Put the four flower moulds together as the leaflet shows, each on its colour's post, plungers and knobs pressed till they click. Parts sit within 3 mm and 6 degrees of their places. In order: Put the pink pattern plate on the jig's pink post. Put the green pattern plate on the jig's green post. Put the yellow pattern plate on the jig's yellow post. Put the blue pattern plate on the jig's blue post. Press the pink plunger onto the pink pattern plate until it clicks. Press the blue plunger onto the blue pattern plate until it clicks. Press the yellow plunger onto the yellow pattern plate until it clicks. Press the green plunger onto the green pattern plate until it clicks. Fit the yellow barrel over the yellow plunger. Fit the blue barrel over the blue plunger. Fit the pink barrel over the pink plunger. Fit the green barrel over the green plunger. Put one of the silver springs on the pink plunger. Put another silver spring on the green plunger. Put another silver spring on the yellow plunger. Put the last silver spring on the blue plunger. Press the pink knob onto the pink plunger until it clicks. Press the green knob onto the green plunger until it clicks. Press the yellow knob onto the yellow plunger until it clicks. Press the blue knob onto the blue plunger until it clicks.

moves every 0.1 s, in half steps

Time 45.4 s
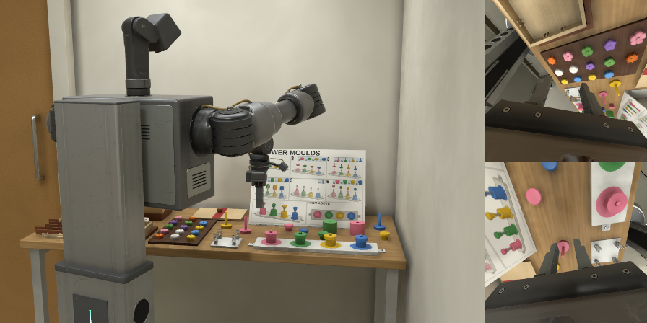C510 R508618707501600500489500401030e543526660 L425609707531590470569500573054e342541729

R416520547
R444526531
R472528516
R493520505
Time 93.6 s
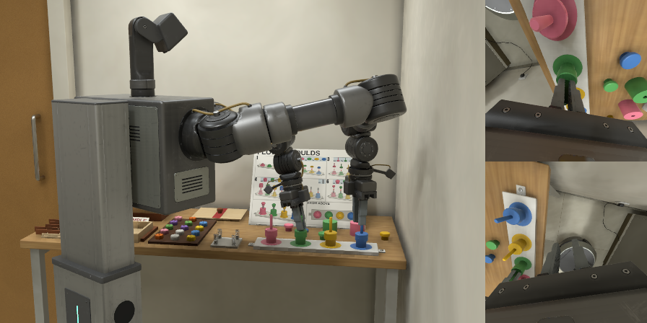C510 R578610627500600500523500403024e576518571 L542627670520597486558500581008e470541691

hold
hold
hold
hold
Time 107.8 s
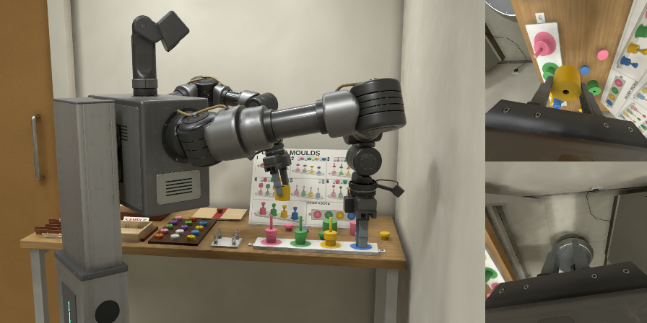C510 R569610578500600500497500400024e562519522 L530602691521597489546500589049e465520726

L594502432
L594504434
L594508434
L592512436
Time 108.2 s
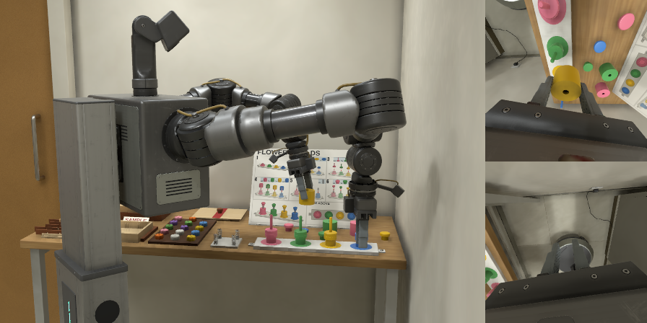C510 R569610578500600500497500400024e562519522 L550603676521597489546500589049e480523707

L584520440
L567534453
L546548469
L523552487
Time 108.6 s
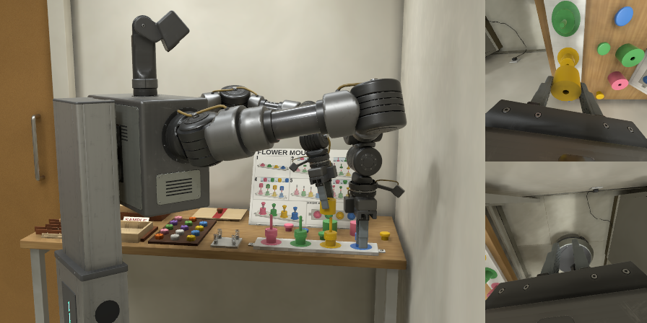C510 R569610577500600500497500400024e562519521 L564609666521597489546500589049e490529688

L509550498
L500538502
L498526502
L500512502
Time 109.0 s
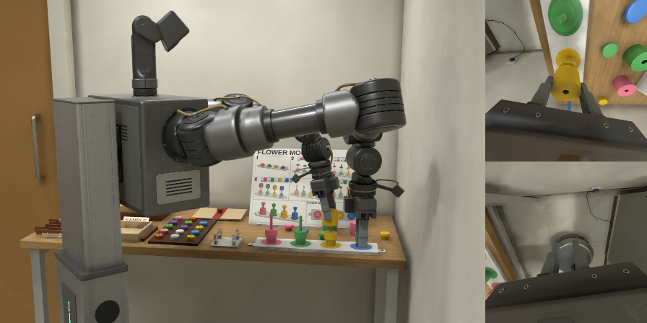C510 R569610578500600500497500400024e562519521 L565617666522597489546500589049e491535686

L500506500
hold
hold
hold
L500508500
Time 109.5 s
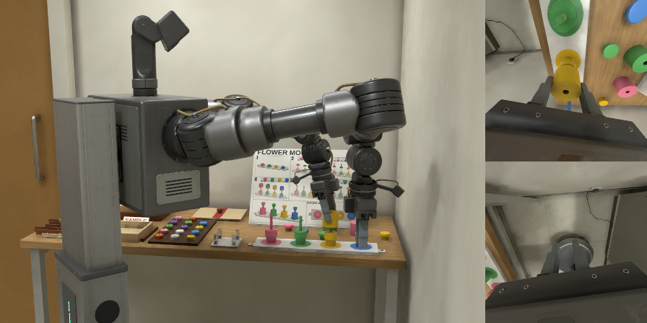C510 R569610577500600500497500400024e562519521 L565618666522597489546500589049e491535686

L500518500
L500520500
L500514500
L500510500
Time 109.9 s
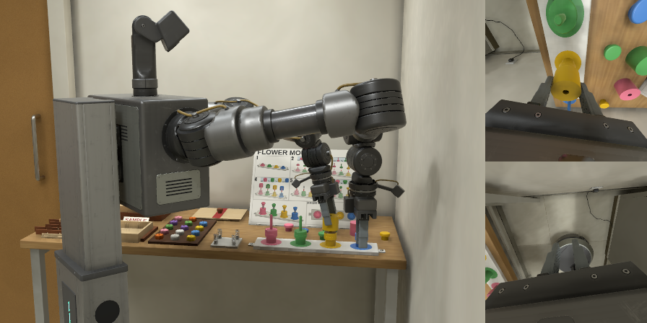C510 R569610577500600500497500400024e562519521 L565621666522597489546500589049e492537685

L498510500
hold
hold
hold
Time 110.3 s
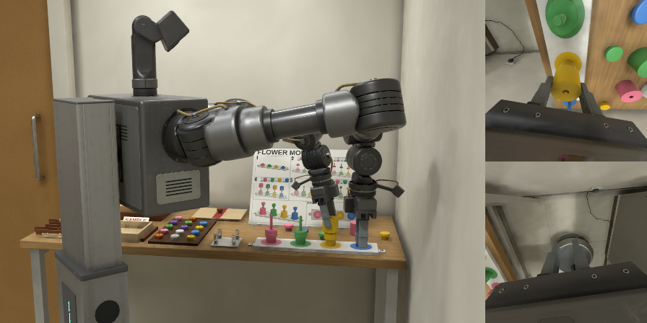C510 R569610577500600500497500400024e562519521 L565622666522597489546500589049e492538685

L500524500e501510496
L500548500e500526490
L500556498
L500542500
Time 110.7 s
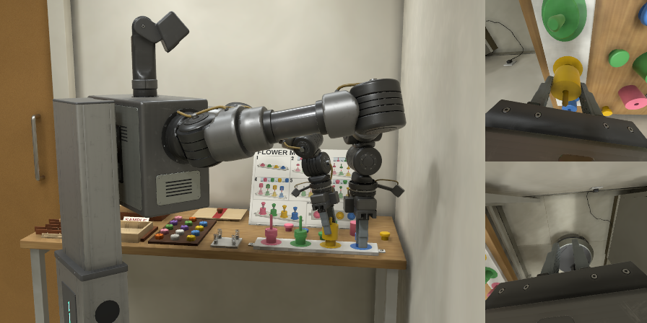C510 R569610577500600500497500400024e562519521 L566629666522597489546500589049e492542684

L498528502
L500514500
L500506500
L500502500
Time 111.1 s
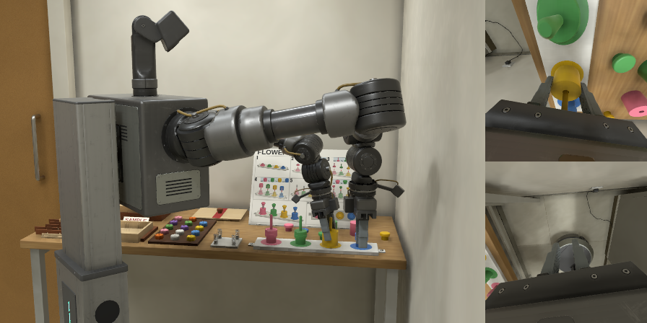C510 R569610577500600500497500400024e562519521 L565633666522597489546500589049e492545683

hold
hold
L500502500500500500514
hold
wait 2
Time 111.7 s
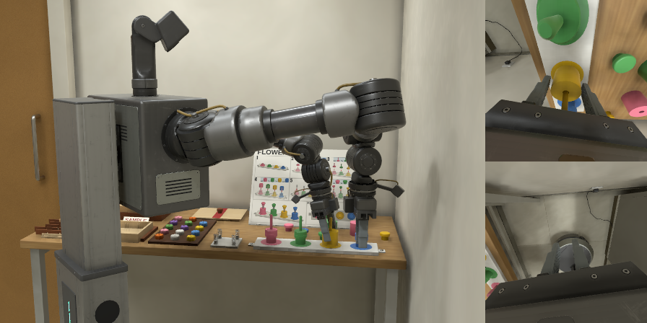C510 R569610577500600500497500400024e562519521 L565633666522597489546500589063e492545683

hold
hold
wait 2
L500472500
L500442500
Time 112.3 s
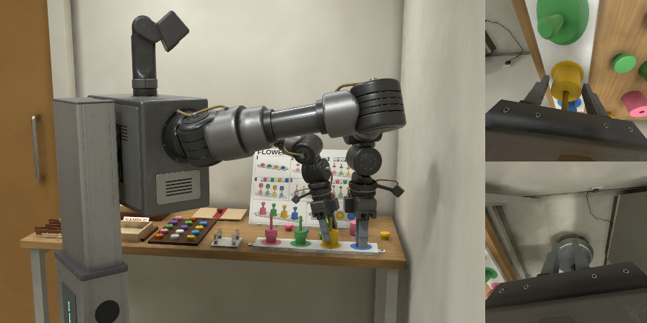C510 R569610577500600500497500400024e562519521 L565632666522597489546500589063e492545683

L500408502
L496400501
L498408500
L500434500
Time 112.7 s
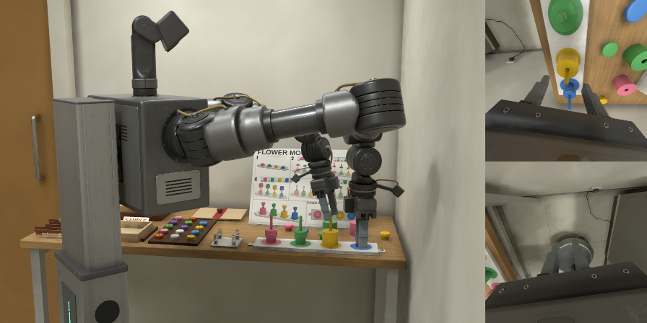C510 R569610577500600500497500400024e562519521 L565614666522597489546500589063e491533686

L500466500
L500486500
hold
hold
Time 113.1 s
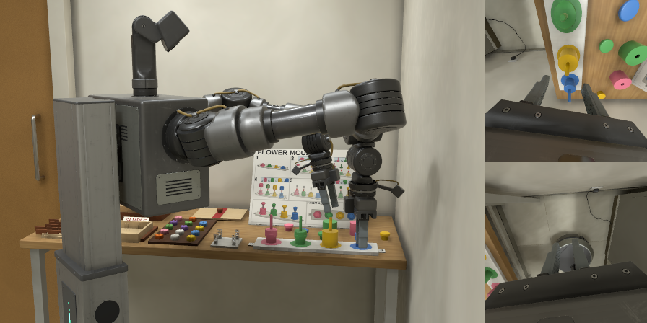C510 R569610577500600500497500400024e562519521 L565610666522597489546500589063e491530686

hold
B500500501
B500500506
B500500513
B500500521
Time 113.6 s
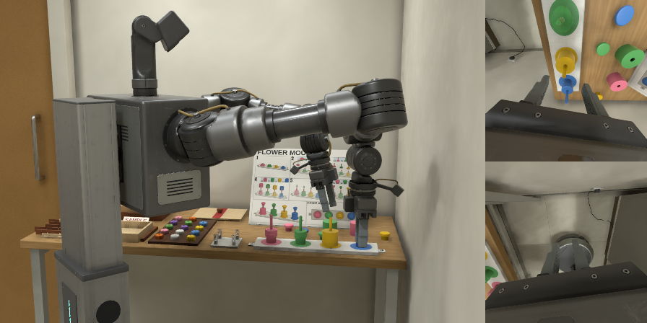C510 R569610581500600500499500400024e563519524 L564610669522597490544500590063e489530687

B500500528
R499500504 L497500503 B500500535
B500500542
B500500548
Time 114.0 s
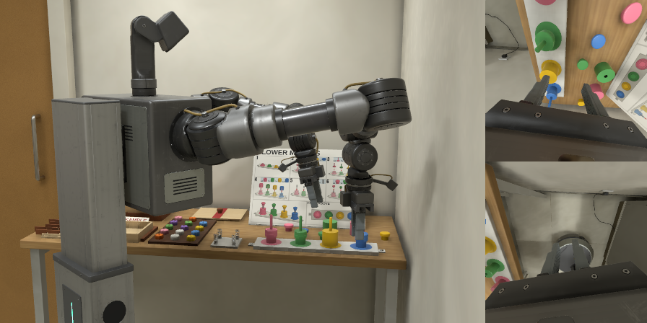C510 R570610594500600500508500400024e569519538 L556610681523597491536500593063e480530694

R500498502 L500500502 B500500554
B500500559
B500500564
B500500569
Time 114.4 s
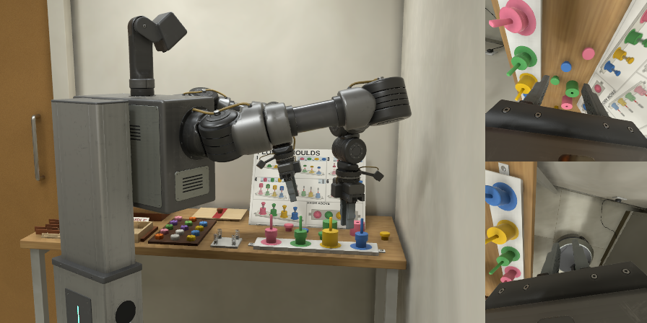C510 R568610623500600500527500404024e577519563 L537610706524597496517500599063e463530702

R498500502 L498500502 B500500573
B500500577
B500500580
L498498500 B500500584
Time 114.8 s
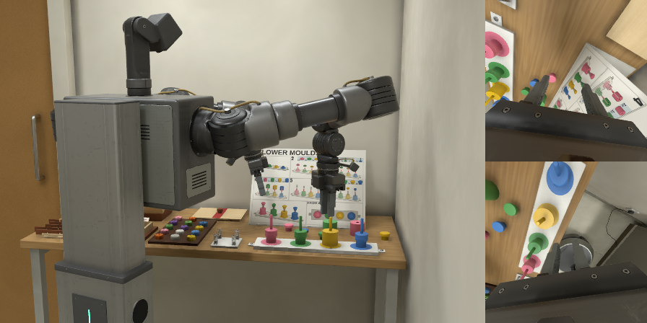C510 R559610650500600500545500411024e580519598 L514610726524597501498500600063e438530708

R498498502 B500500586
B500500588
B500500589
B500500588
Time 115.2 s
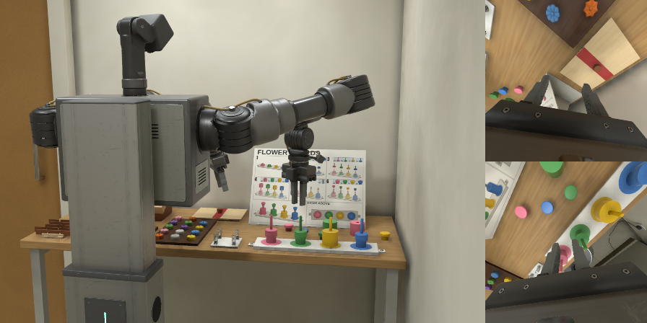C510 R538610687500600500569500427024e574519637 L473610746523597507470500595063e410530709

B500500589
B500500589
B500500586
B500500584
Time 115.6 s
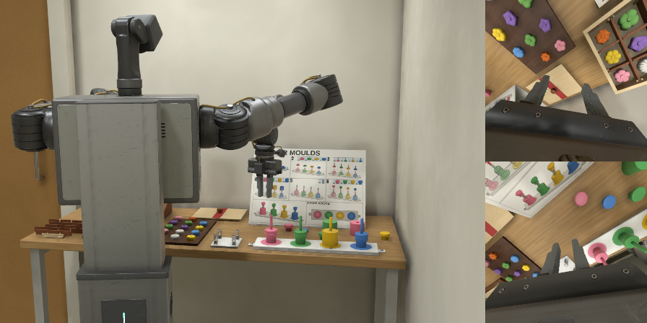C510 R511610713500600500585500447024e559519674 L433610754521597513447500585063e381530702

B500500581
B500500578
B500500576
B500500572
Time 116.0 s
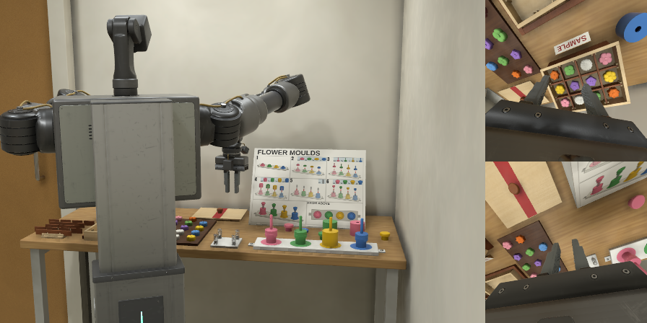C510 R483610730500600500594500467024e537519703 L398610752517597517429500571063e358530689

R500500498 B500500566
R502500498 B500500561
B500500556
B500500550
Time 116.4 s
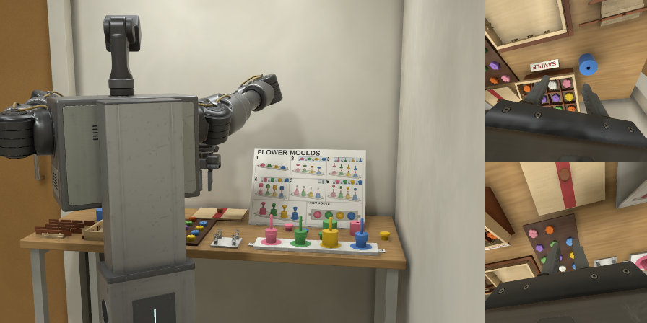C510 R459610738500600500599500484024e516519722 L371610746514597520418500558063e342530676

L502500500 B500500544
B500500538
R502498498 B500500530
B500500524
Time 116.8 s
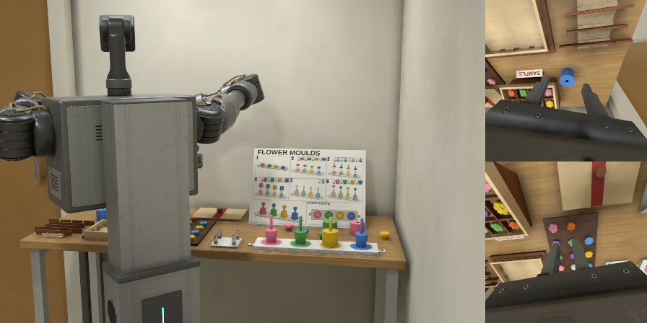C510 R444610741500600500600500494024e501519732 L356610740512597522413500549063e334530666

L502498500 B500500516
R502500500 L504498501 B500500509
R502500500
hold
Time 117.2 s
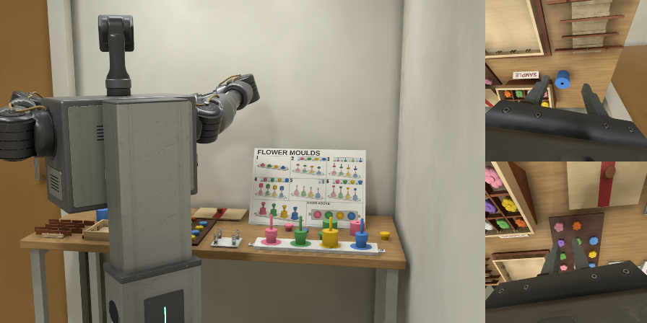C510 R441610741500600500600500497024e497519734 L353610738511597522412500547063e332530664

hold
hold
hold
R474500505500488500540 L495500474
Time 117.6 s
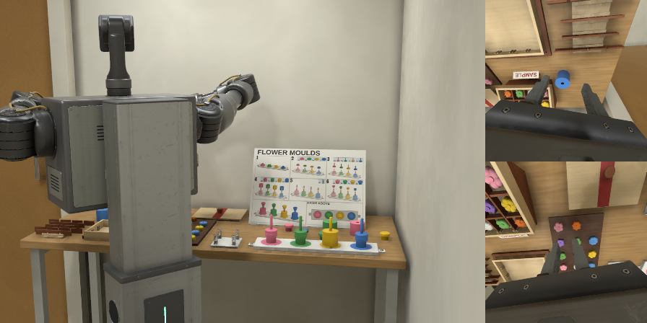C510 R441610741500600500600500497024e497519734 L353610738511597522412500547063e332530664

R447500509500476500540 L489500446
R421500514500464500540 L481498418
R411498516500460500535 L476500401
R411498516500458500500 L476500393
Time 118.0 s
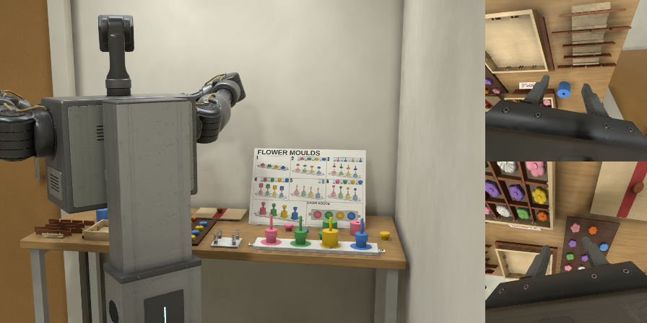C510 R426610744500600500598500521068e485518737 L350610722511597522412499547063e315529657

R413498516500458500500 L480500393e410492444
R414500518500458500500 L486500415
R412500518500460500500 L490500441
R412500518502460500500e411490497 L495502468
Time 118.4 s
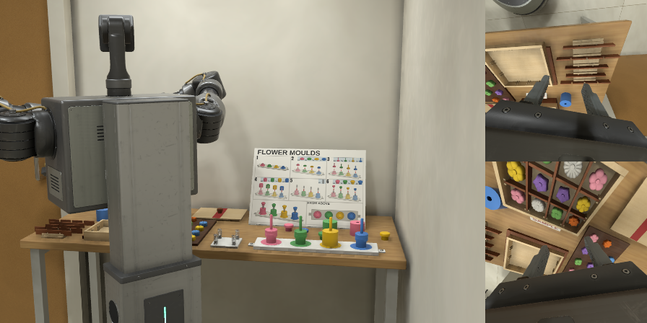C510 R412610747500600500590500544068e467517739 L347610708511597523412499547063e301528648

R412500518502458500500 L497500487
R412500518500458500500
R412502518500458500500
R415504516500460502500
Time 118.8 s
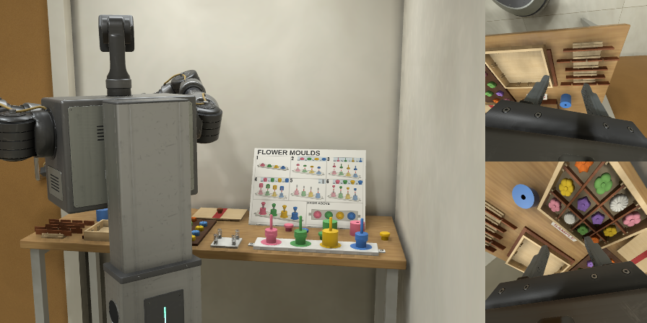C510 R395610750501600500574500567068e449516737 L347610706511597522412500547063e300527647

R412508518502458502500
R414512518502460500500
R415518516502458500500
R415524516500458500500
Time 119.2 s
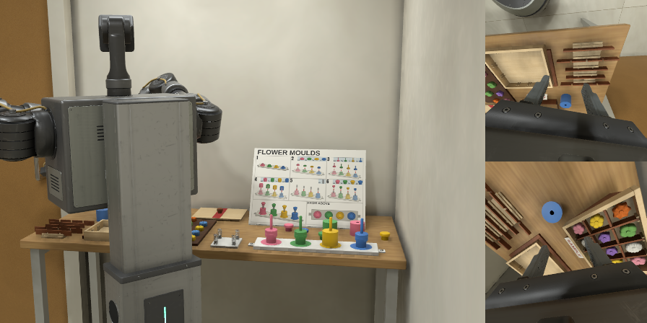C510 R375613754500600500549500587068e430519731 L347610706511597522412500547063e300527647

R421534516500460500500
R434548514502460500500e418560464
R451558510502462500500e438574474
R474558507502472500500
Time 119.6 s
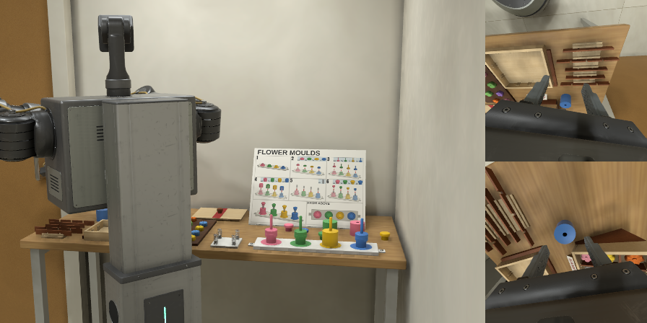C510 R363623756500600500525500597068e414530724 L347610706511597522412500547063e300528647

R489546504500484500500
R500526502
L500500498
hold
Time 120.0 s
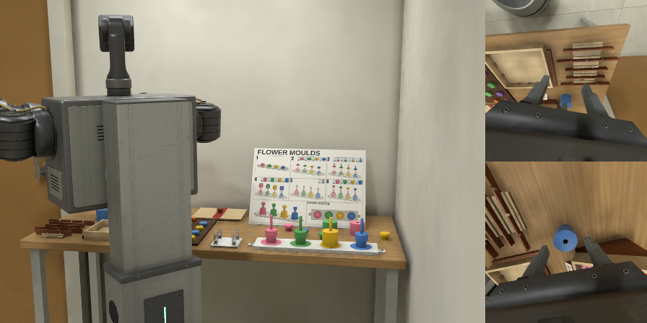C510 R363627757501600500520500598068e411536722 L347610706511597522412500547063e300527647

hold
hold
R500524500
R500546498
R501556496
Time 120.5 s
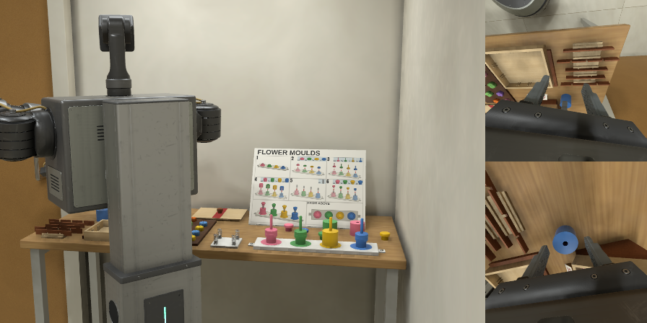C510 R363632756501600500521500598068e410539722 L347610706511597522412500547063e300528647

R498542500500500502476
R500528500e496528499
R500514500e498520498
hold
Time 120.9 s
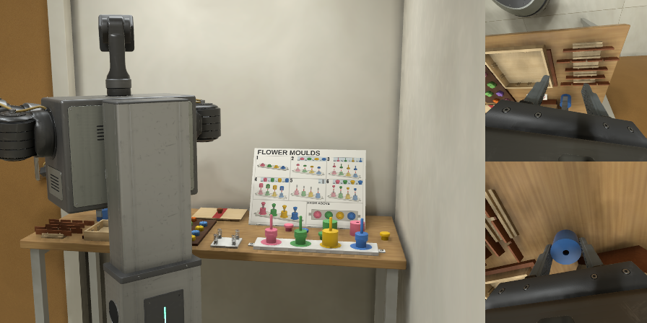C510 R363638756500600499521501598049e409544721 L347610706511597522412500547063e300527647

hold
hold
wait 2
R500470500
R500436500502500500500
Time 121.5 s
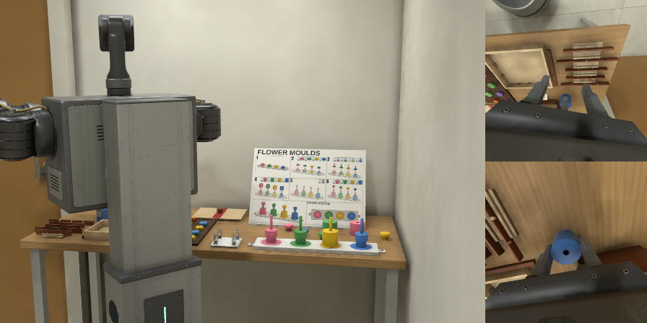C510 R363637756500600499521501598049e410544721 L347610706511597522412500547063e300528647

R502400502
R509388498
R526382495
R545394489498500500500
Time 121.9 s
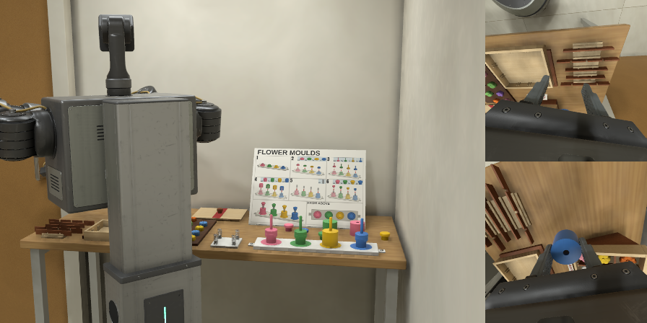C510 R363619757499600501521499598049e416528725 L347610706511597522412500547063e300527647

R577424484
R602454481
R617486478
R613506477
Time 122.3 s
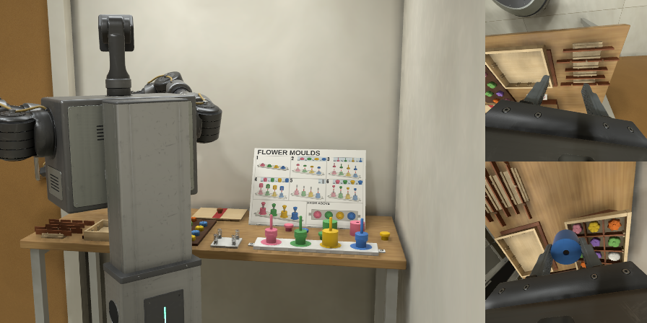C510 R379605754499600501521499598049e437517734 L347610706511597522412500547063e300528647

R588522480
R558530486
R526524493
hold
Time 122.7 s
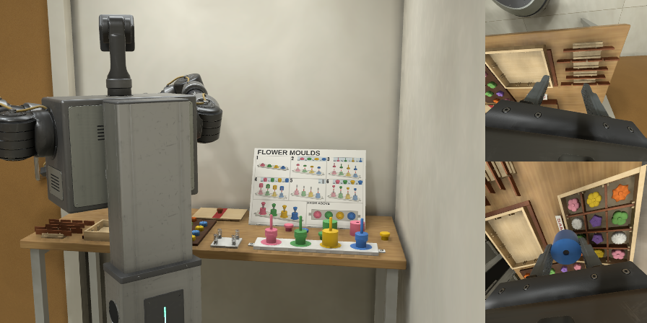C510 R395610750499600500521500598049e451519738 L347610706511597522412500547063e300527647

hold
hold
hold
B500500498
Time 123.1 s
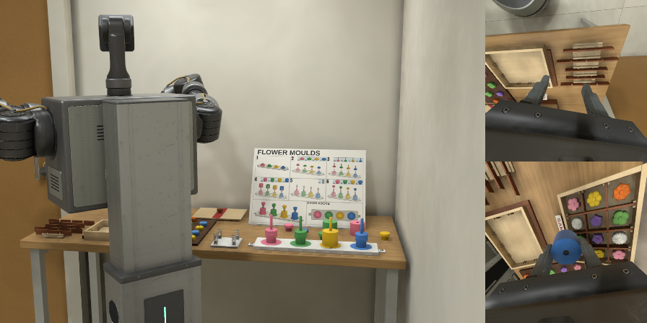C510 R395610750500600500521500598049e451519738 L347610706511597522412500547063e300527647

B500500492
B500500482
B500500471
R506500501 L506500501 B500500462
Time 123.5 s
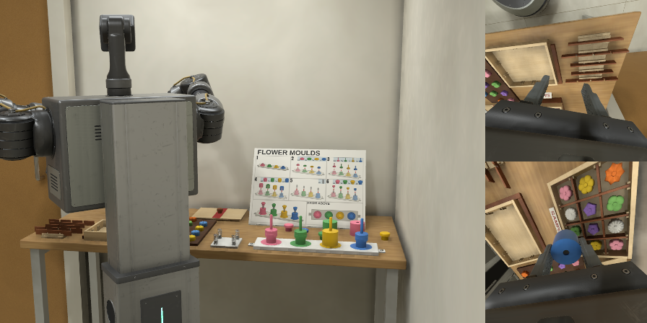C510 R401610751500600500525500597049e457519736 L352610709512597521414500551063e303527652

B500500453
B500500445
B500500437
R502498498 L502498500 B500500432
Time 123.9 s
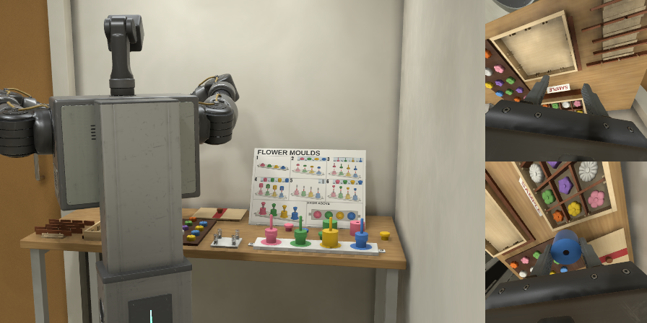C510 R430610753500600500542500591049e479519729 L374610720516597519424500565063e313528670

B500500427
B500500422
B500500417
B500500415
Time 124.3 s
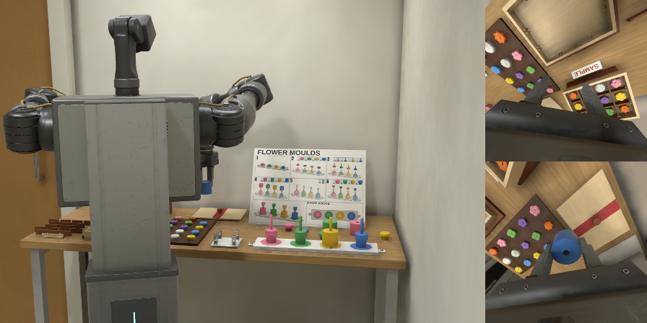C510 R461610748500600500559500581049e507519714 L399610728519597515438500579063e333527693

R500500498500502500500 B500500414
B500500415
B500500417
B500500419
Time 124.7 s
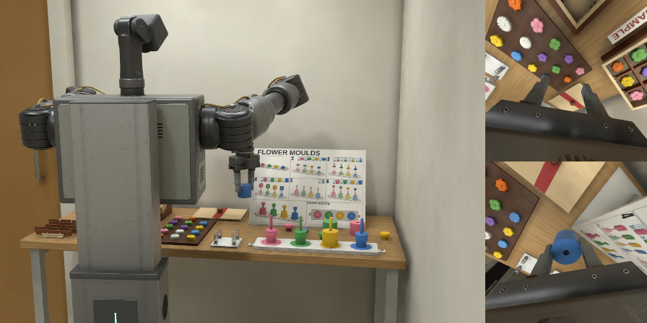C510 R501610732499600500579500561049e534519689 L437610729523597509462500593063e359527712

B500500423
B500500426
R500498500 B500500434
B500500441
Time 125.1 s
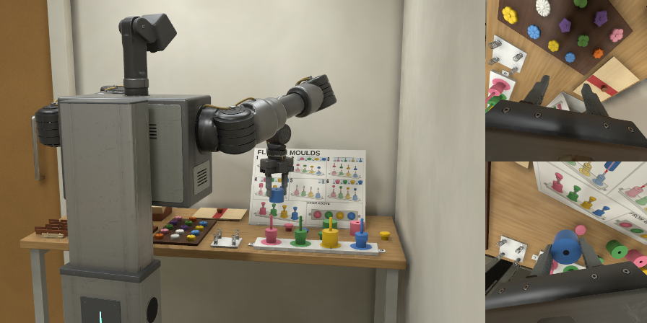C510 R528610713499600500590500543049e551519664 L464610723524597505482500598063e385527722

R498498502 B500500448
B500500456
L498500502 B500500465
R498500502 L498500502 B500500474
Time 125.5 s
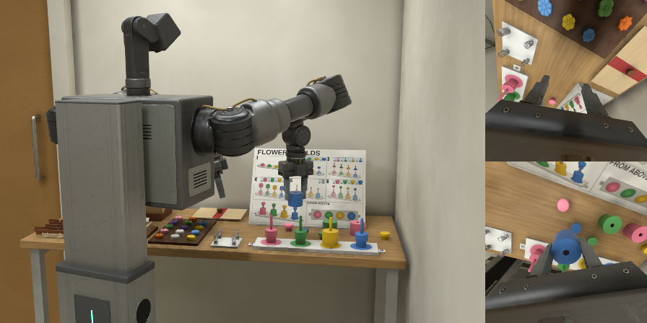C510 R541610699500600500595500532049e559519646 L479610718524597502494500600063e403527726

R498500502500498500500 B500500485
R495498503 L496500501 B500500493
hold
hold
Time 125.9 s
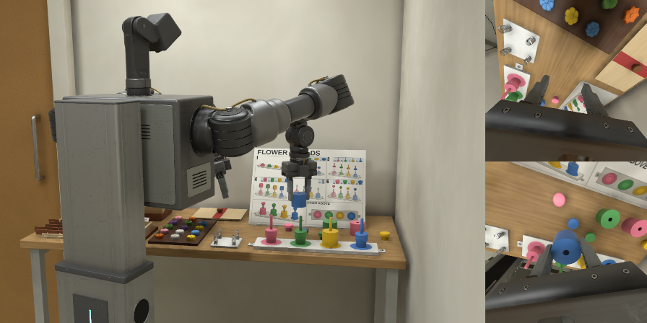C510 R543610697500600500595500531049e560519642 L481610717524597501496500600063e406528727

hold
hold
R517480487
R535460473
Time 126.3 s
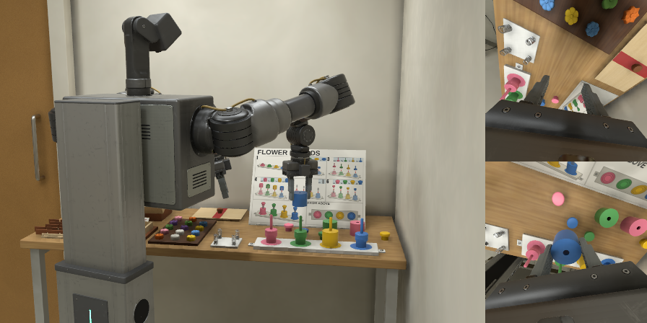C510 R544609697500600500595500531049e561519642 L481610717525597501496500600063e406528727

R562456450
R580470433
R596484423
R598492423498500500500
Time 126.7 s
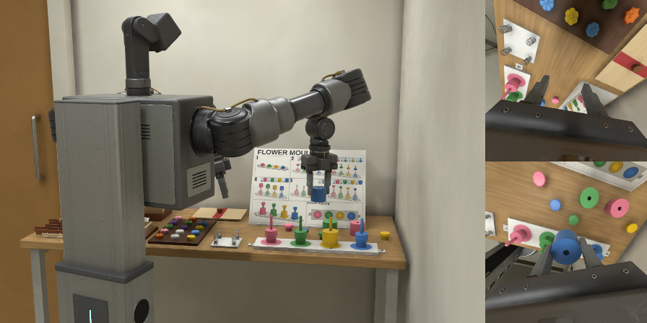C510 R560603684499600501595500531049e569515628 L481610717525597501496500600063e406528727

R598498423
R596502424
R594508426e528502426
R589518429
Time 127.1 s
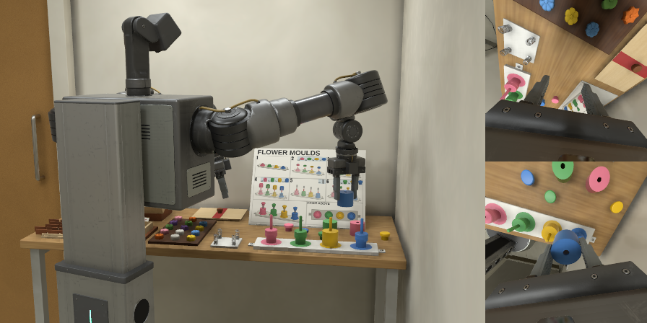C510 R579603669499600500595501531049e576516613 L481610717525597501496500600063e406528727

R574534442
R556548457
R529556478
R510554492
